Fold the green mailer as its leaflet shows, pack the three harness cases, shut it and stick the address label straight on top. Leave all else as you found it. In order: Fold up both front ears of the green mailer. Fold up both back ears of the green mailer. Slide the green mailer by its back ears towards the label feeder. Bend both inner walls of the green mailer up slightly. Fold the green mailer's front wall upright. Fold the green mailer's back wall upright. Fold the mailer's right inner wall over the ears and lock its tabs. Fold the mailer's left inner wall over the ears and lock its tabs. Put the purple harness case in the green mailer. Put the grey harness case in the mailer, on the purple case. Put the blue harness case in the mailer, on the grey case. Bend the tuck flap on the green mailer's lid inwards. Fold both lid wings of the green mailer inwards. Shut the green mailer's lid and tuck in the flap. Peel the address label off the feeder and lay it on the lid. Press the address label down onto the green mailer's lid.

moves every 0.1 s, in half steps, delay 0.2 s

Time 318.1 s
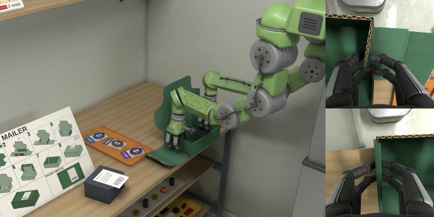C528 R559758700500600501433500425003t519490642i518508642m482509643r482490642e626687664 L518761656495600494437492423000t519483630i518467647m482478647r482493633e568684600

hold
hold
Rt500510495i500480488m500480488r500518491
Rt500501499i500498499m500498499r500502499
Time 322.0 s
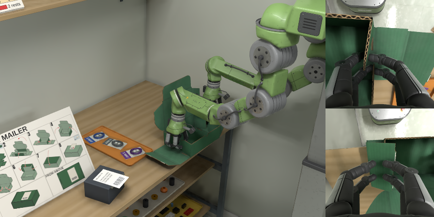C528 R562741703500600500433500425016t519483644i518516644m482516644r482483644e628684664 L518761656495600494437492423000t519482630i518467647m482478647r482493633e568684600

hold
R505492507489500509500t500498499i500502500m500504500r500498500
R509484511478500518500t500492500i500508501m500511501r500492501
R510482512475500521500t500491501i500508501m500508501r500491501
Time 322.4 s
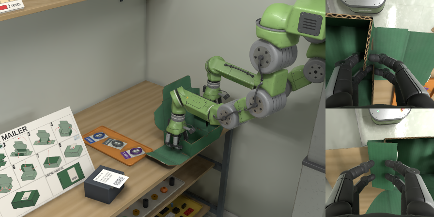C528 R562741703500600500433500425023t519481646i518520645m482520646r482481645e628684664 L518761656495600494437492423000t519483630i518467647m482478647r482493633e568684600

R509482514475500521500i500507501
R512482516475500521500r500496501
R514484518475500521500
R522490526477500522500
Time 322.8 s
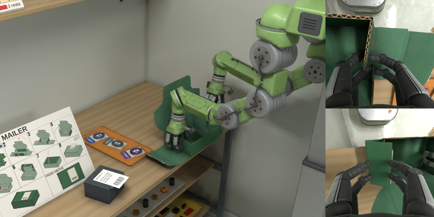C528 R563737705485597483435477427038t519473646i518527646m482528647r482473646e631683667 L518761656495600494437492423000t519483630i518467647m482478647r482493633e568684600

R530502535477500519500t499499500i500501500
R528522534481500515500
R519540523488500510500
R500558500495500506500
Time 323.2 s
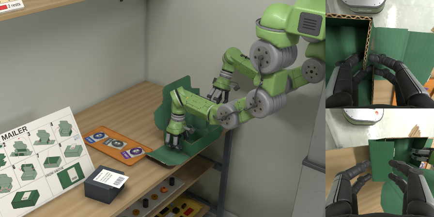C528 R568735710470589466441455434041t519472646i518528646m482529647r482471647e634682671 L518761656495600494437493423000t519482630i518467647m482478647r482493633e568684600

R483562480497500503500
R474538469
R470508465
R469496463504500498500
